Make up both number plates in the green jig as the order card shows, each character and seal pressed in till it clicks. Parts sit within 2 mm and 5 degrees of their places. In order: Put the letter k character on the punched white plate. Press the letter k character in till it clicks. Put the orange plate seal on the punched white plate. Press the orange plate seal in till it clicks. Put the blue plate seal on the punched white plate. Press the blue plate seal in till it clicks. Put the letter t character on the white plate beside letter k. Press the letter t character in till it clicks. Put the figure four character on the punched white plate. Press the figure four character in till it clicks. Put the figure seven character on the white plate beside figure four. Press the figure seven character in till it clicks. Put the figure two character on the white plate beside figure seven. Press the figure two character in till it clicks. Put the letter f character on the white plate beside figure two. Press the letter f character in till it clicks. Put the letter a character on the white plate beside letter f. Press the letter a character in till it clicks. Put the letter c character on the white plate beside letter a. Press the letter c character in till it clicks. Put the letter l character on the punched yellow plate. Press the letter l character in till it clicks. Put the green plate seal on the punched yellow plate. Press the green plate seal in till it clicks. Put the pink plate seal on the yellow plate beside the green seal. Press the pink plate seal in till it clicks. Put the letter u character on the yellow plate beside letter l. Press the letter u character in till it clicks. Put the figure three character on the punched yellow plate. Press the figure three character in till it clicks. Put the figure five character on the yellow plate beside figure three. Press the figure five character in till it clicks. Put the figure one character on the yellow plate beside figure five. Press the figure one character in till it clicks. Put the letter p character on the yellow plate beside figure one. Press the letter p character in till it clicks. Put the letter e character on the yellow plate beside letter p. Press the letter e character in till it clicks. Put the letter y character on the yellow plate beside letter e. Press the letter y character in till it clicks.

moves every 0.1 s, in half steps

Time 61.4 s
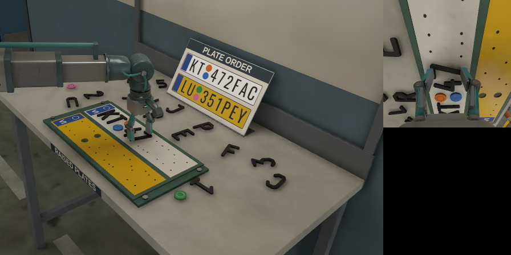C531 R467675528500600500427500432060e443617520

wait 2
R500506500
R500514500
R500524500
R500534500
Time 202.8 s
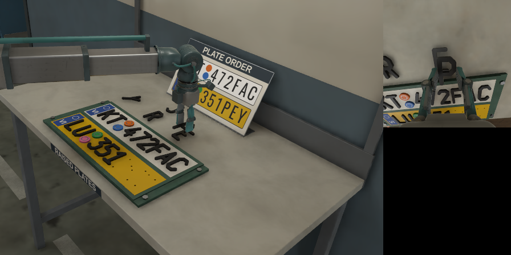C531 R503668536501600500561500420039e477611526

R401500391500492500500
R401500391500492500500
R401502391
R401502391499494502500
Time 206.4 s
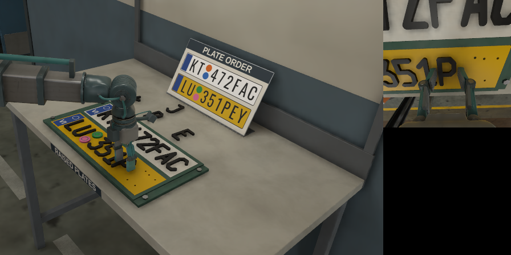C531 R460676489500600500568500427047e435618487

R500494500
R500486500
R500484500
R500488500
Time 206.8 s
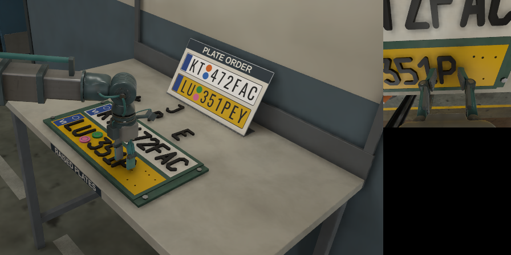C531 R460674489500600500568500427047e435616487

hold
hold
R500500500500500500479
hold
hold
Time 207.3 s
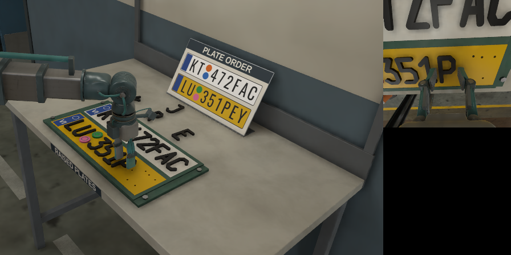C531 R460674489500600500568500427047e435616487

hold
hold
hold
hold
R500506500
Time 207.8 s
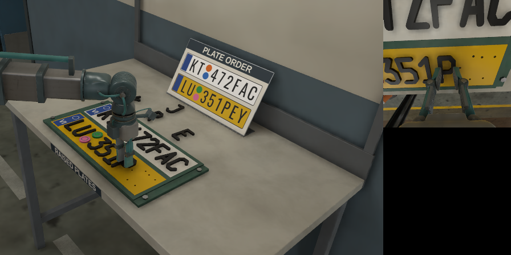C531 R460674489500600500568500427026e435616487

R500514500
R500524500
R500534500
R500536500
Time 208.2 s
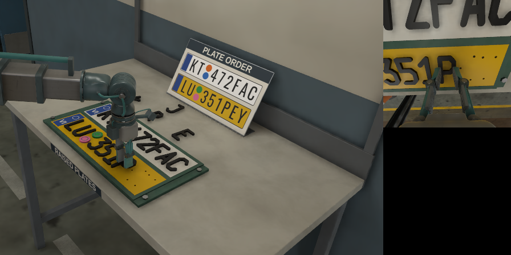C531 R460674489501600500568499427027e435616487

hold
R503534499
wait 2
R503510499499500502503
R504490501499498502500
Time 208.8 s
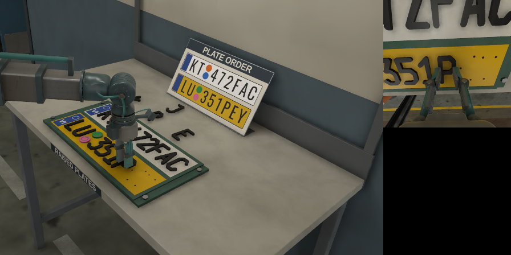C531 R460674490501600500568499427027e436617487

R515478517499486502500
R530472538500468500540
R552476565500446500540
R571486588500426500540
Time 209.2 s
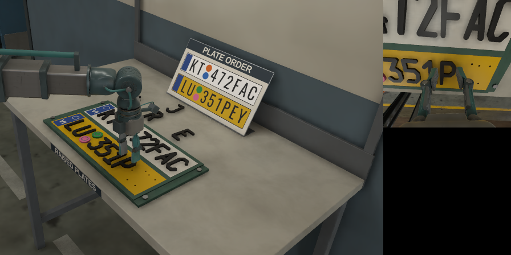C531 R465671495500600500579500438048e440613491

R585494606500412500536
R591498615500404500500
R594500618500402500500
R596500619500400500500
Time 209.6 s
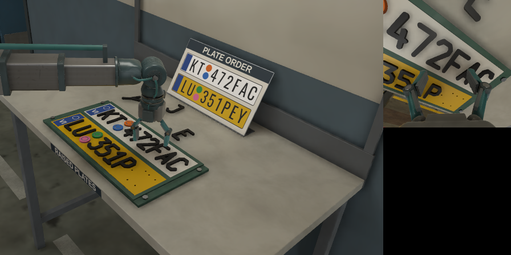C531 R480670513500600499599500488083e455613508

R596500619501400498500
R594500616503400499500
R582506603502412501500
R567512586500428500500
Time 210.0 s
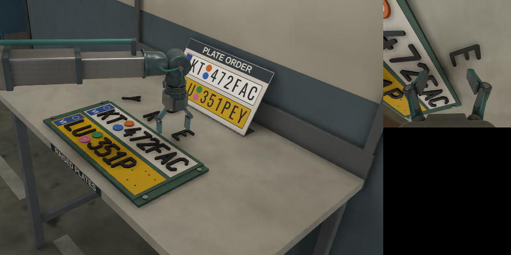C531 R496670532500600500590500544083e472613525

R546514559500450500500
R529514537501468498500
R515508517
hold
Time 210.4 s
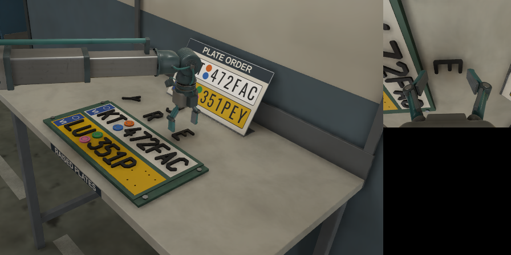C531 R502672540500600500577500564083e478615533

R501502503500498500500
hold
hold
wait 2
R501512498
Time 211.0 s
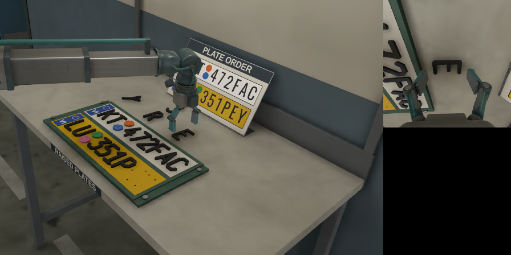C531 R502673541500600500576500564083e479615533

R501524498500502500500
R501532498
R501534498500504500500
R500530500
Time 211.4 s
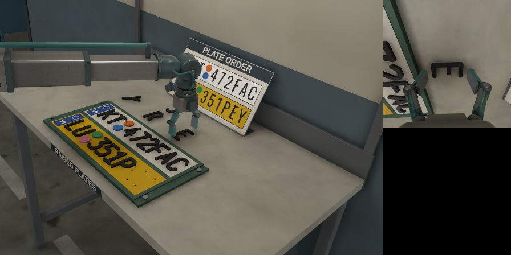C531 R502677541500600500577500564083e479619533

R502524501
hold
hold
R500502500
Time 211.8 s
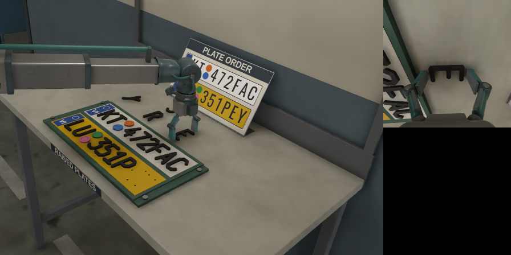C531 R502680541500600500578500563083e479622533

R498502499500500500460
R500502500500500500460
R500500500500500500460
hold
R500500500500500500460
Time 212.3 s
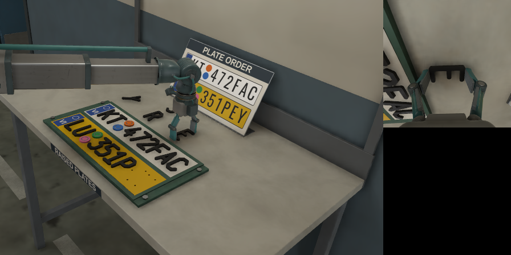C531 R502680541500600500578500563073e479622533

R500500500500500500490
R500500500500500500490
R500500500500500500490
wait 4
R500478500
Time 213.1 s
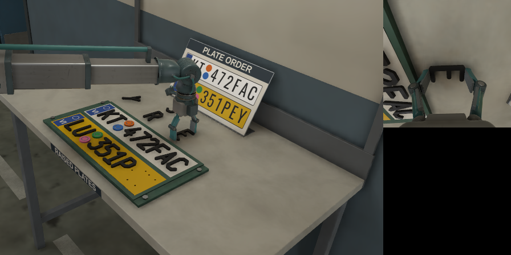C531 R502680541500600500578500563073e479622533

R497458497
R489448479500498500500
R474452456
R457464423500498500500
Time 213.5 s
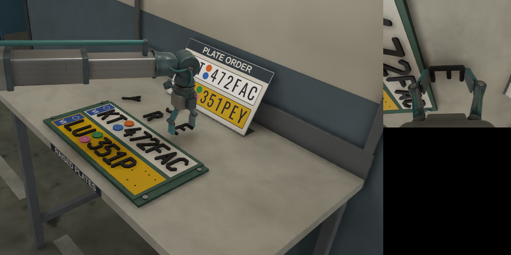C531 R501673538500600500577500563073e477615530

R443476398500496500500
R431488379
R427494369500496500500
R424498365500496500500
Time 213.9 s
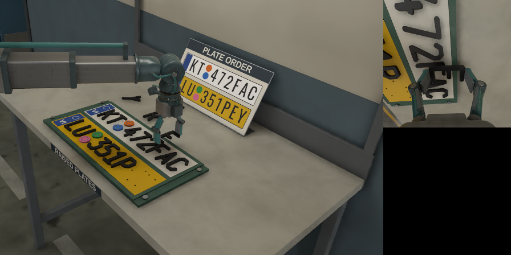C531 R488670516500600500576500565073e466613513

R422500363500496500500
R422500363500494500500
R425502366
R434508382497496501500
